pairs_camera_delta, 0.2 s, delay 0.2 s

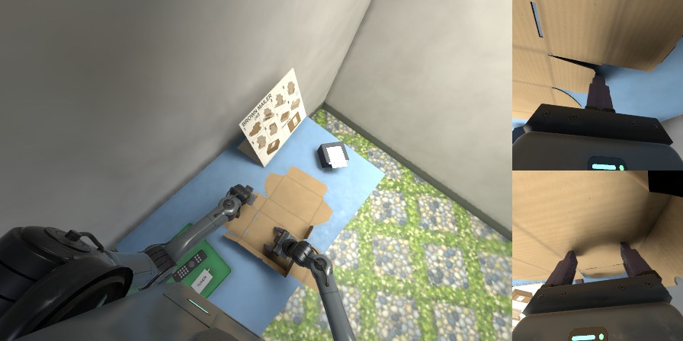R 74 312 902, -46 2 89, -56 78 -30, 80. L -36 126 973, 13 14 98, -85 -49 18, 0. Base. Camera 1774, 0 -36 -93

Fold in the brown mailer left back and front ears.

R: position x=-2 y=+11 z=+14 rotation rx=-0.6 ry=+0.6 rz=-0.2 grip=+1 | L: position x=+7 y=-1 z=-21 rotation rx=-0.3 ry=+0.4 rz=+0.1 grip=+1 | base forward=+0 left=+0 turn_left=+0.0
